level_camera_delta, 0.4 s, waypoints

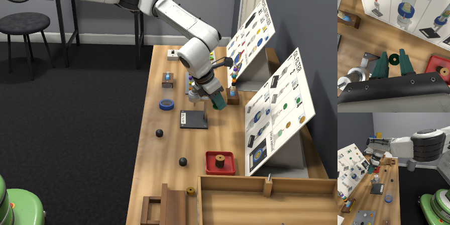R 175 724 1146, 43 88 20, 43 -1 -90, 28. Base. Camera 1652, 1 56 83, 100 -1 0

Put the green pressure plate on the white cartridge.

R452435556501490501497 B500500500
